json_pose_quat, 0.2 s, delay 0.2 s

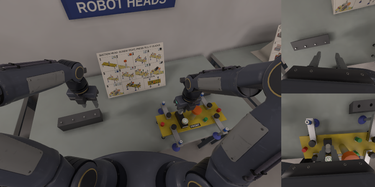R 376 -206 999, 0 0 -100, 30 -95 0, 17. L 358 250 1067, 0 0 -100, 1 -100 0, 48. Base. Head 1 54. Camera 45 2 1596, 59 2 -81, 3 -100 0
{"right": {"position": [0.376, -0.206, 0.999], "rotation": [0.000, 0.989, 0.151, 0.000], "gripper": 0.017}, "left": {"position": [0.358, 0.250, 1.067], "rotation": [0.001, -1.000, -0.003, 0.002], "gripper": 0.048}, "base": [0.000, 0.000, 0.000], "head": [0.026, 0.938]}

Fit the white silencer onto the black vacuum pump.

{"right": {"position": [0.376, -0.205, 0.989], "rotation": [0.000, 0.988, 0.151, 0.000], "gripper": 0.000}}
